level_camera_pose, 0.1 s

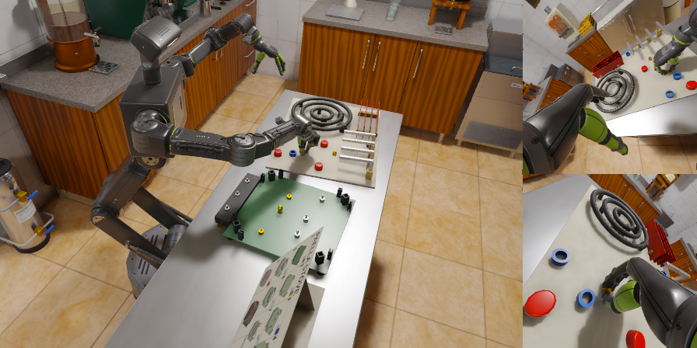R 209 1023 1340, 0 100 0, 50 0 87, 9, tips 15 33 124, 24 57 125, 6 57 125, -10 41 62, -21 39 56. L 51 780 1569, 0 100 0, -100 0 3, 96, tips 15 12 123, 21 -106 124, 4 -106 125, -13 -107 122, -28 -104 102. Base. Camera 1948, 2 65 76, 100 -3 0
R552756585500600500550500587009t500500500i500500500m500500500r500500500l500500500 L513695642500600500400500503096t500500500i500500500m500500500r500500500l500500500 B500500500

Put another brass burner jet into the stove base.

R552756585500600500550500587000t501510497i499495498m500495498r500500497l501501498
